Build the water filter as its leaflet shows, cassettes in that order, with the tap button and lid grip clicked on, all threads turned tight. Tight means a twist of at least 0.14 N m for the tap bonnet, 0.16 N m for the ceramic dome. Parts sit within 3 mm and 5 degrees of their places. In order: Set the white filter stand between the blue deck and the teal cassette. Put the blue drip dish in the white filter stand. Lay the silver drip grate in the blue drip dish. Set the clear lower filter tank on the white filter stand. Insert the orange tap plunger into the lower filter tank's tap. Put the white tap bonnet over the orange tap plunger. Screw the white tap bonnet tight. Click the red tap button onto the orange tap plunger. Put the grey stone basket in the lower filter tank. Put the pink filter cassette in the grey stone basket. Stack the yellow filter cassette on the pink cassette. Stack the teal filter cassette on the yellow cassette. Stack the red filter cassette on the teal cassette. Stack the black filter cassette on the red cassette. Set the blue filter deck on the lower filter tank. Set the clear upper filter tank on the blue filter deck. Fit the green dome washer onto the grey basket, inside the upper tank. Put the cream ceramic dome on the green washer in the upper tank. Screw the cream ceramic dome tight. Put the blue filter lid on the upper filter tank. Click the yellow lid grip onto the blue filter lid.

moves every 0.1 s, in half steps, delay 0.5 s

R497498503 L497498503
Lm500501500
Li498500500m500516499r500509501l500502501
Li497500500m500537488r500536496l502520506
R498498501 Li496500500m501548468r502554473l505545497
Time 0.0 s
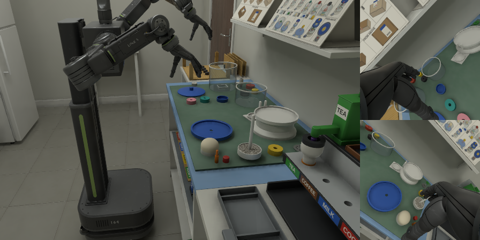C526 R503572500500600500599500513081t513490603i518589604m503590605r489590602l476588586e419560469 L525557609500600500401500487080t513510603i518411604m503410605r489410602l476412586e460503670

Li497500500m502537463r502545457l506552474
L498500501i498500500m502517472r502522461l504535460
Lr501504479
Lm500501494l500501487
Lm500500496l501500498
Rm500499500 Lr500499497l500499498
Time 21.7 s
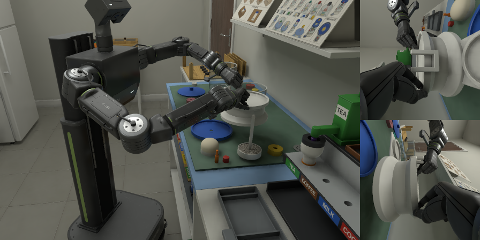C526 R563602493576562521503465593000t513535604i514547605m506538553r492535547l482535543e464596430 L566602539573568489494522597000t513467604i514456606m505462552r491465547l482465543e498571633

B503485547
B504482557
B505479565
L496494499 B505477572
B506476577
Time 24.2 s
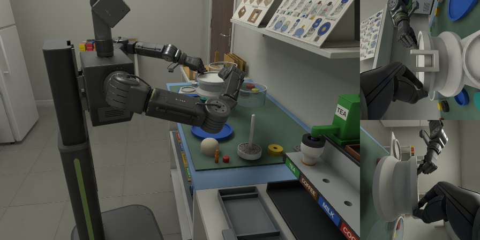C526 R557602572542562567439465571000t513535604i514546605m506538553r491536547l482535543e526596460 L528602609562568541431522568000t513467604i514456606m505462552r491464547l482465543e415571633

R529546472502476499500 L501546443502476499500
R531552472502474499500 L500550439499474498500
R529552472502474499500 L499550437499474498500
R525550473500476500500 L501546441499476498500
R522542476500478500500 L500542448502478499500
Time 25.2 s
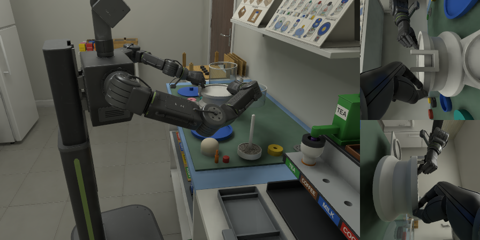C526 R566618565524561575423464553000t513535604i514546605m506538553r491536547l482535543e523603468 L528618593549567555415522548000t513467604i514456606m505462552r491464547l482465543e432581631

hold
hold
hold
hold
R499498496 L499496498
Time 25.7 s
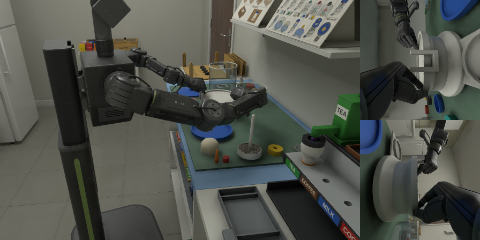C526 R568623564518561577420464548000t513535604i514546605m506538553r491536547l482535543e523602473 L529622589545567559412522542000t513467604i514456606m505462552r491464547l482465543e439584628

R499500496501500502500 L501498497501500502500
R499504496 L501502497
R499506496 L499506498e508496498
R497508497 L497508497
R496508495 L497508497
R496508495 L497508497
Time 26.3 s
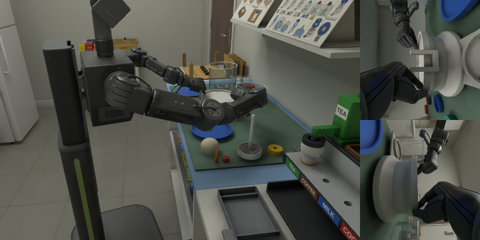C526 R568623564518561577420464548000t513535604i514546605m506538553r491536547l482535543e523602474 L529622589545567559412522542000t513467604i514456606m505462552r491464547l482465543e439584628

R496508495 L497508497
L497506497t504468482
hold
hold
hold
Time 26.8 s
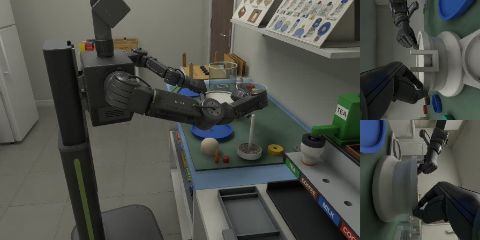C526 R568626564518561577420464548000t513535604i514546605m506538553r491536547l482535543e522602475 L529625589544568559412521542000t513467604i514456606m505462552r491464547l482465543e439585628

hold
R499500496t503514495i503484493 L499496498t502483493i503516493
R499498496t500499500i500499500 Lt501500500i500499500
Ri500501500 Lt500501500
Rt500498500i500501500 Lt500501500i500499500
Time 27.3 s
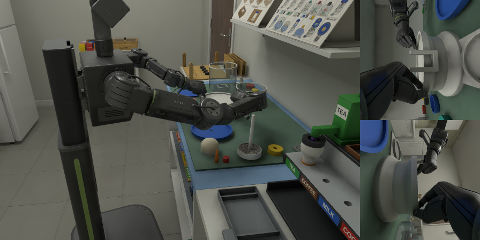C526 R568627564518561577420464547000t513535604i514546605m506538553r491536547l482535543e522602476 L529626589544568559412521542000t512467604i514456606m505462552r491464547l482465543e439585628

Ri500501499 Lt500501499i500498500
Rt500497500i500501499 Lt500501499i500498500
Rt500491500i500508499m500498503r500499503l500500501 Lt500507499i499490499m500501504r500500501l500501502
Rt500491500i500509499m500499503l500498504 Lt500510500i499489500r500502505
Ri499507500m500499506r500498506l500499503 Lt500507500i499491499m500501507r500501504l501502504
Rt500496500i499501500m500499506r500500504 Lt500502500m500500504l500501502
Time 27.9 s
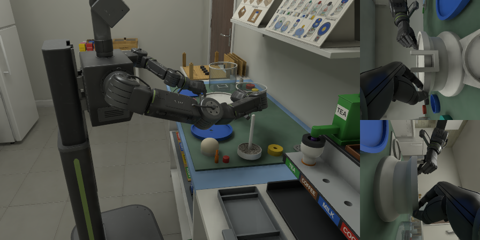C526 R568627564518561577420463548000t512533604i513550606m506538553r491536547l482535543e522602477 L529626589544567559412521542000t513471605i514454606m505462552r491464547l482465543e440585628

Rm500500505r500500503l501499503 Lt500499500i500499500m500499503r500500502l501502503
Rm500500504r500500502 Lm500500502
Li500501500r500500502l501501502
Rr500500502l500500502 Lm500500502r500500502
R496498499r500500501 Ll500500501
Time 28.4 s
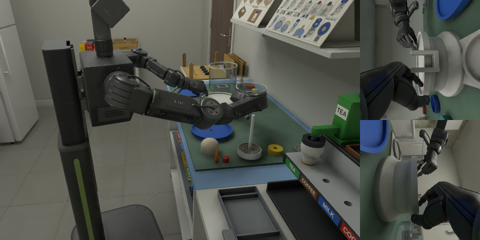C526 R568627564518561577420463547011t512524604i513558605m506536558r491534552l481534546e522602477 L529626589544567559412521542013t513479604i513443605m506463559r491465551l482467546e440585628

L500498500m500500502r500500502
Rr500499501
Ll500499501
hold
hold
R497476497 L498480501
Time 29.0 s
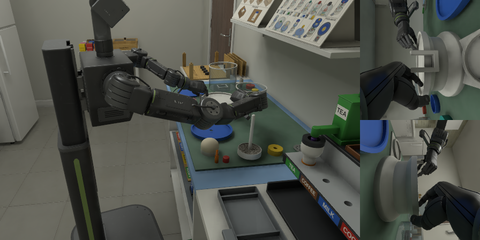C526 R568627564518561577420463547012t512523604i512557605m506536562r491534555l482533550e522602477 L529626589544567559412521542012t513478604i513444605m506463561r492466554l482468549e440585628

R496454495501502502500 L503462503498500501500t500504500i500496500r500501500
R496432480496510508500e516488451 L519454521495500506500t500509500i500490500
R493420463494518514500 L538460541491500511500t500515500i500485500
R490418436490528522500 L560474565486500517500t500517500i500483500
R484420415489532526500 L576486583482500522500t500519500i500482500
R481426399491536530500 L584502593481498525500t500517500i500484500e534468489
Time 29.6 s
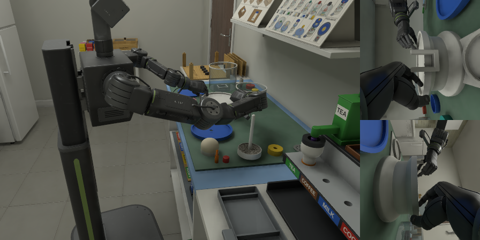C526 R568625564518561577420463547012t512523604i512557605m506536562r491533556l482533550e522601476 L529625589544568559412521542011t513478604i513444605m506463562r492466555l482467550e439584628

R481430391493536531500 L587516597479498526500e547470483
R481434386496538533500 L582532594478498524500
R483438384498538534500 L577546587480500523500
R482440382501538535500e471468373 L565556574481500521500
R481442380502536535500 L554558561484500517500
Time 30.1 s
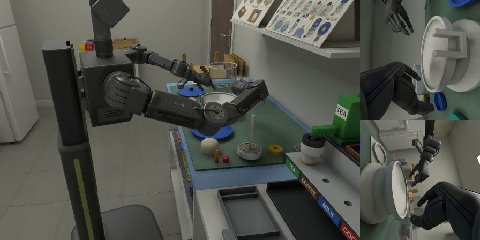C526 R567611554522568570433458561012t512523604i512557605m506536562r491533556l482533550e525600455 L539620600537576554410514541045t513499605i513421605m506463563r492467555l482467550e441578628

R481442380504536534500 L542554548488498514500
R482442382506536534500 L530546537491498511500
R484442381510536532500 L517532522494500506500
R484442381512536532500 L507518510497500503500
R482444382514536531500
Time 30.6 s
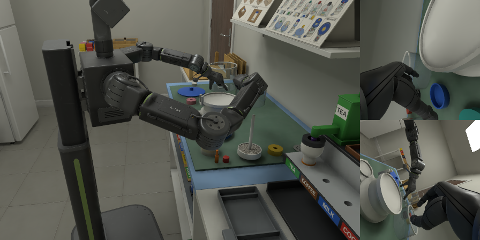C526 R564598532524574563462448576012t512523604i512557605m506536562r491533556l482533550e520595428 L554628616522588542408504539056t513507604i513414605m506463563r492467555l482467550e453577623

R483446384515536529500
R484450394516534524500
R485454406515530521500
R487462424514524517500
R490470440510520513500
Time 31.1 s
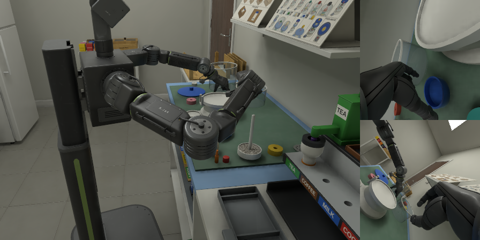C526 R561587508522576561494438578012t512523604i512557605m506536562r491533556l482533550e507587406 L559636622516591537408501539056t513508604i513414605m506463563r492467555l482467550e458580619

R492480461
R493490479504506505500
R498496492
hold
hold
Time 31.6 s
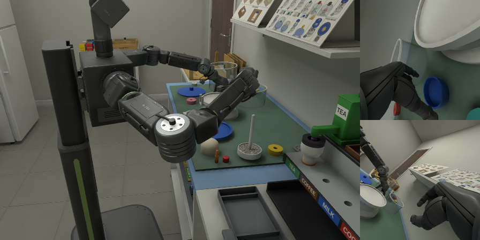C526 R558578489524573564520431570012t512523604i512557605m506536562r491533556l482533550e492578392 L559636622516591538408501538056t513508604i513414605m506463563r492467555l482467550e458580619

hold
hold
hold
L496498501
R496500501 L497498503
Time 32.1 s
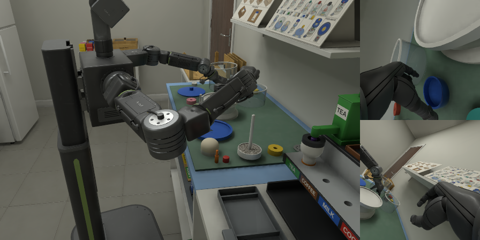C526 R557577485525572565525431567012t512523604i512557605m506536562r491533556l482533550e490576391 L559636622516591538408500538056t513508604i513414605m506463563r492467555l482467550e458580619

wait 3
R498498501
hold
hold
L497514499
L497528499501500502500
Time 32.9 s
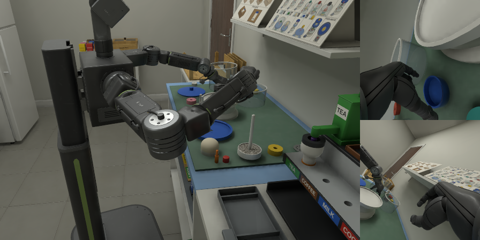C526 R557577486525572565525431567012t512523604i512557605m506536562r491533556l482533550e490576391 L559636622516591538408501538056t513508604i513414605m506463563r492467555l482467550e458580619

L497536499
L498534501t500496500i500505500
L496524501t500491500i500510500
L496514501t500487500i500513500
Lt500488500i500506500
Lt500499500
L497500499t500495501i500508501m500500499r500500499
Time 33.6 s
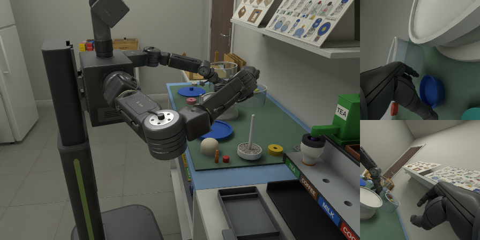C526 R557577486525572565525431567012t512523604i512557605m506536562r491533556l482533550e490576391 L559640622515591538408500538055t513507604i513415605m506463563r492467555l482467550e459582618

Lt501490501i501515501m500500497r500500498l500500498
Lt501486500i501517500r500500497l501500498
Lt501485500m500500497
L496496501m500500497r500500498l501499498
L496480501498502501500r500500498
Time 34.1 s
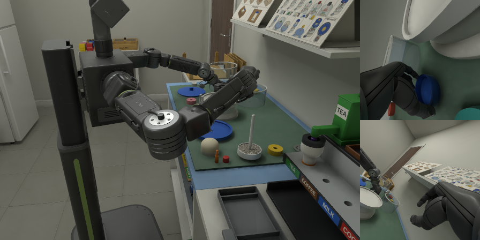C526 R557577486525572565525431567012t512523604i512557605m506536562r491533556l482533550e490576391 L559642622515591538408500538043t513499604i513423605m506463562r492467555l482467550e459583618

L494458500498504501500m500500497r500500498l500500498
L487430493499510498500
L479410486499514498500m500500497r500500498l500500498e473458521
L460398473500520500500e457450530
L442392462500522500500e447448533
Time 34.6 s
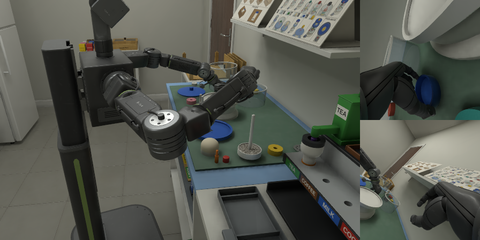C526 R557577486525572565525431567012t512523604i512557605m506536562r491533556l482533550e490576391 L559642622515591538408500539042t513499605i513425605m506463558r492467552l482466547e459583618

L425396448500526500500m500499498r500499498l500499498e430452537
L412404439500526500500
L403414432498528501500
L398422429498526501500
L395428426499528503500
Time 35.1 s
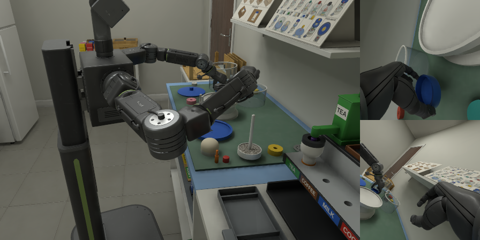C526 R557577486525572565525431567012t512523604i512557605m506536562r491533556l482533550e490576391 L554626619519591536412500547042t513499605i513425605m506463554r492467550l482466545e453575623

L393434425499528503500r500499499
L392436423499528503500
L393438420501526502500e433482513
L396438415500526500500e444480507
L403440411498526501500e455478504
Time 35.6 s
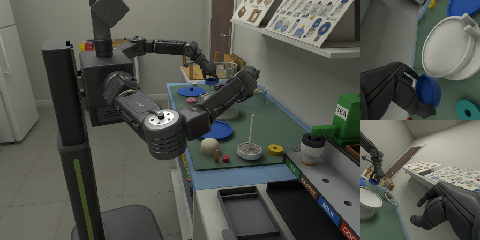C526 R557577486525572565525430567012t512523604i512557605m506536562r491533556l482533550e490576391 L537609606526591532422501562042t513499605i513425605m506462553r492466548l482465543e437569629

L427448399499528503500
L453464395499528503500
L485512406499528503500
L508562426499528503500
L516606451498528501500
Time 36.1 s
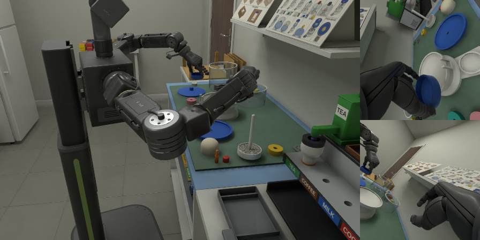C526 R557577486525572565525431567012t512523604i512557605m506536562r491533556l482533550e490576391 L517596590531591527434500575042t513499605i513425605m506462553r492465547l482465543e424565632

L514628471498528501500e525542500
L506636486499526498500e513552502
L500636494499526498500e509552501
L497626497500524500500e510552499
L496614499500520500500e511546496
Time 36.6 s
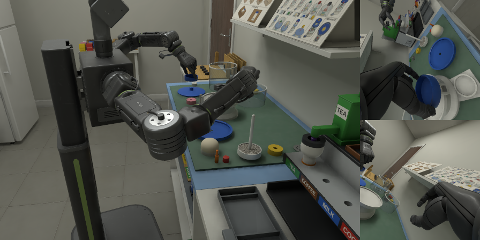C526 R557577485525572565525431567012t512523604i512557605m506536562r491533556l482533550e490576391 L513600573534592521449500586042t513498605i513425605m506462553r492465547l482465543e430566631

L498592501500516500500e511536496
L496572501500514500500
L498544501
hold
L498508501
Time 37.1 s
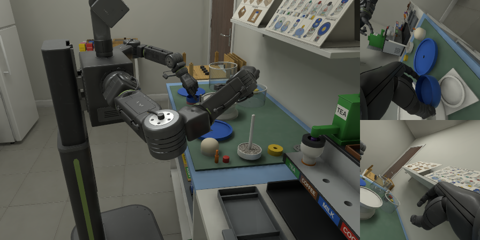C526 R557577486525572565525431567012t512523604i512557605m506536562r491533556l482533550e490576391 L514626571538592514465500594042t513498605i513425605m506462553r492465547l482465543e432575631

hold
hold
hold
hold
L497502499
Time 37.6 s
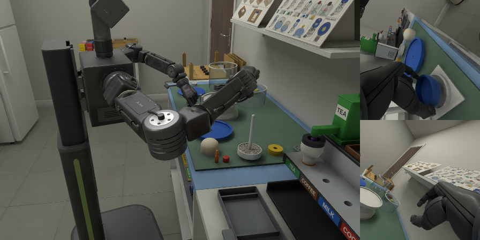C526 R557577486525572565525431567012t512523604i512557605m506536562r491533556l482533550e490576391 L514635571538592512470500596042t513498605i513425605m506462553r492465547l482465543e433579631

L499504496499500498500
L501508496
L501508496
L499510496
L499510498
L497512499
L497512499
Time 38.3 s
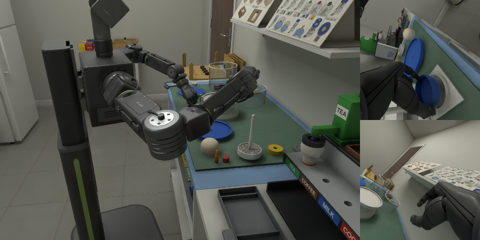C526 R557577486525572565525431567012t512523604i512557605m506536562r491533556l482533550e490576391 L514636571539591512470500596042t513498605i513425605m506462553r492465547l482465543e433579631

L497512499
L498512501
L498512501
L498512501
hold
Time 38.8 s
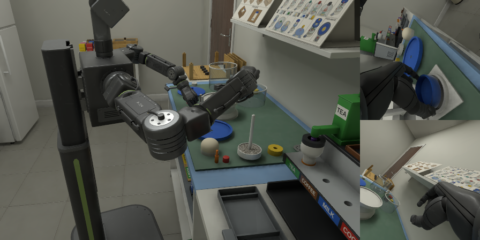C526 R557577486525572565525431567012t512523604i512557605m506536562r491533556l482533550e490576391 L515638571539591512470501596042t513498605i513425605m506462553r492465547l482465543e434580630

hold
hold
Lt500493500i501507500
L498500501t501500500i501500500
Lt500501500i500499500
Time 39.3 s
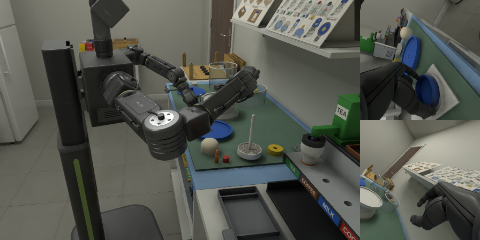C526 R557577486525572565525431567012t512523604i512557605m506536562r491533556l482533550e490576391 L515641571539591512470501596042t513499605i513425605m506462553r492465547l482465543e434581630

Lt500501500i500499500
Lt500502500i500498500
Lt500503500i500497500
Lt500505500i500494500m500501504r500501503l500500502
Lt500502500m500500505l500501503
Lt500501500m500500505r500501506l501502503
Lm500500505l500501504
R498500501500502500500t500496500i500503500 L498496501m500501504
R509508501497506503500 L496480501500498500500i500501500m500501504r500500502
R521520502494512508500 L491462505501494502500r500500502l500500501
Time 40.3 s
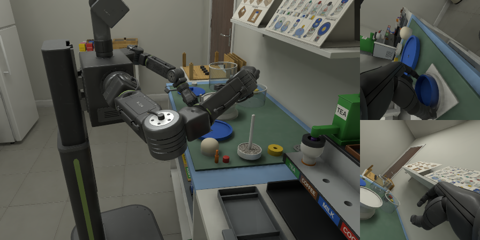C526 R557577486525572565525431567012t512523604i512557605m506536562r491533556l482533550e490576391 L515641571539591512470501596051t512504604i513418605m506463555r492466548l482465544e434582630

R537534503492518513500 L481444514497486505500l501500501
R547544504491524518500 L470432524497478509500l501500502
R558552505488530521500 L459422536494470514500l500500501
R564560505487534525500e537518526 L451414545493464517500l500500501
R571564505487536527500e544514532 L446410548489460518500
